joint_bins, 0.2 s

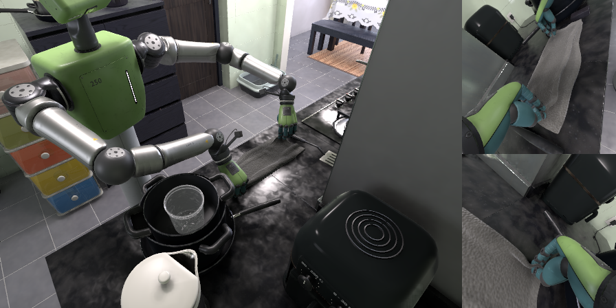R joints 81 1 -106 82 45 -78 104, 558 92 882, 0 0 -100, 98 -19 0, 0, tips 16 35 124, 22 49 125, 7 49 126, -13 47 122, -28 49 110. L joints 48 66 -55 74 109 -62 -64, 544 440 897, 1 0 -100, -54 84 -1, 0, tips 15 -38 126, 21 -51 126, 4 -52 126, -13 -47 121, -28 -49 109. Camera 917 -414 1659, -44 58 -69, 81 59 -3

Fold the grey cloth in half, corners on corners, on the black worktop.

128 128 128 128 128 128 128 0 128 128 128 128 128 128 128 128 128 128 128 128 128 128 128 126 132 129 130 130 128 126 0 128 128 128 128 128 128 128 128 128 128 128 128 128 128 128
